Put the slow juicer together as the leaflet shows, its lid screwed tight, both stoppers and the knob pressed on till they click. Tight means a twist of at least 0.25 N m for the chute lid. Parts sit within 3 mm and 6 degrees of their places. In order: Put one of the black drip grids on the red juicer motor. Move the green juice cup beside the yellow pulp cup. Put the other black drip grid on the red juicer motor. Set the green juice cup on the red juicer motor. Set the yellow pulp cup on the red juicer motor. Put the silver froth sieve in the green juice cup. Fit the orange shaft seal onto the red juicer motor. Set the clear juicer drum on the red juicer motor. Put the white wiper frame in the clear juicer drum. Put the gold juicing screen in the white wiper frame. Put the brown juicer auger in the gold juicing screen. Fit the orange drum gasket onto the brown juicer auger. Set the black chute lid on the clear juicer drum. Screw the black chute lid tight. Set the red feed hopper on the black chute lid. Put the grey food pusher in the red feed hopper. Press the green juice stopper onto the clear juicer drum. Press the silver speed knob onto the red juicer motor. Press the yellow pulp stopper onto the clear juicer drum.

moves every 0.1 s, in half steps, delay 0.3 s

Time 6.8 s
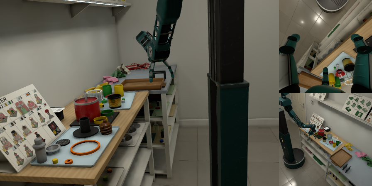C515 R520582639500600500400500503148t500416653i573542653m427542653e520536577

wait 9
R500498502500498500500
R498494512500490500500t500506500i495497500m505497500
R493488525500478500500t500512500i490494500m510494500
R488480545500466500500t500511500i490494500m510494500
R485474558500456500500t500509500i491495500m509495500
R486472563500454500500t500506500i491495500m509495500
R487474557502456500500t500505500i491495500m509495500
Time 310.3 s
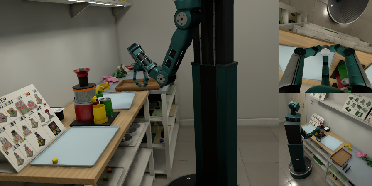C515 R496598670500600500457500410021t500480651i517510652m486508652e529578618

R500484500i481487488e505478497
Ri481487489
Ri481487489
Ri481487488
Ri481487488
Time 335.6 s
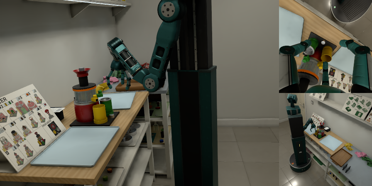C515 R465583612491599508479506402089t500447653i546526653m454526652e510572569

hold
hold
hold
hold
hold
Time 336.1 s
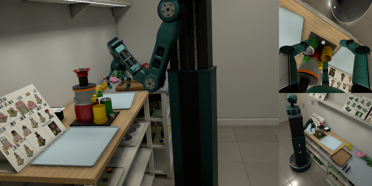C515 R465583612491599508479506402089t500447653i546526653m454526652e510572569

hold
hold
hold
hold
hold
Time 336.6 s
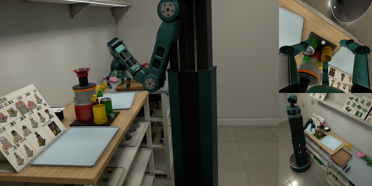C515 R465583612491599508479506402089t500447653i546526653m454526652e510572569

done
